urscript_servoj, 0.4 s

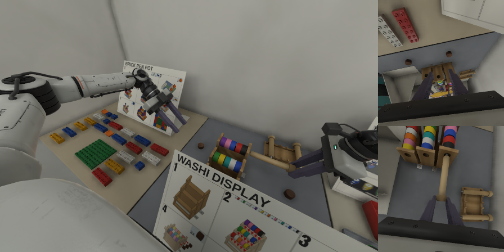R joints 103 40 -109 87 -70 63 -48, 546 -151 111, 10 31 -95, 99 -2 10, 31. L joints 98 67 -105 78 -41 75 89, 501 302 154, 5 -69 -72, 100 -2 9, 50. Torso joints 384. Base. Camera 144 44 514, 67 39 -63, 51 -86 0
servoj([1.7920, 0.6945, -1.9080, 1.5229, -1.2246, 1.0962, -0.8381]) # right
rq_move(194) # right
servoj([1.7187, 1.1617, -1.8397, 1.3646, -0.7144, 1.3009, 1.5528]) # left
rq_move(156) # left
set_torso([0.384])
set_base([0.000, 0.000, 0.0000])

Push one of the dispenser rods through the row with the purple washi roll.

servoj([1.7918, 0.5973, -1.9130, 1.5089, -1.2316, 1.0642, -0.7498]) # right
rq_move(211) # right
servoj([1.7156, 1.1616, -1.8405, 1.3642, -0.7136, 1.2984, 1.5496]) # left
set_torso([0.386])
set_base([0.000, 0.000, 0.0001])
